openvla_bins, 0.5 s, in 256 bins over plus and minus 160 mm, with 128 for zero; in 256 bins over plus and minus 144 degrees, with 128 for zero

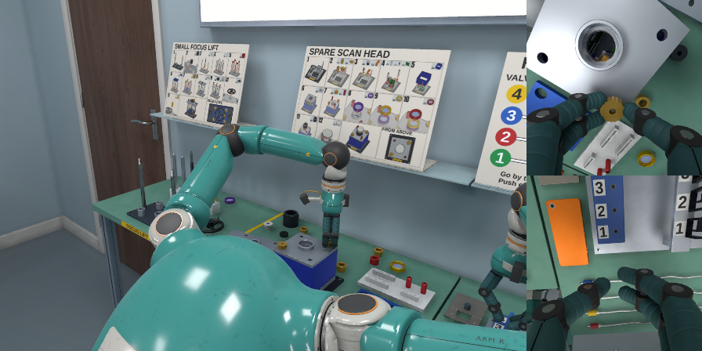R 452 263 731, 0 94 35, 76 23 -61, 7, tips 0 -13 146, 12 12 147, -12 12 147. L 177 172 1053, 0 94 34, 15 -34 93, 16, tips 0 17 145, 12 -16 145, -12 -17 145. Base. Camera 651, 0 -94 -34

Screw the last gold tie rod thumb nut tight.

128 128 128 128 128 128 15 128 128 128 128 128 128 128 128 128 129 129 126 128 179 146 3 128 130 129 128 127 129 128 127 129 128 128 128
